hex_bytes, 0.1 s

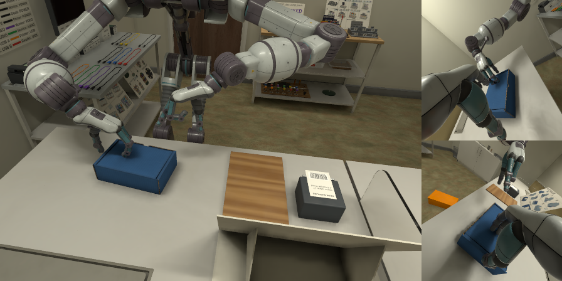R -316 593 715, 2 100 -1, 100 -2 -8, 68, tips 21 13 153, 30 103 155, 6 101 154. L -89 516 755, -21 95 -23, 95 25 17, 85, tips 21 14 152, 21 -128 153, 8 -54 94. Base. Camera 681, 2 61 79, 100 -3 0

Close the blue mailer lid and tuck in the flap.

80080080080080080066980080080080080080080980F8018008008008008008004B7800800800800800800800800800800800800
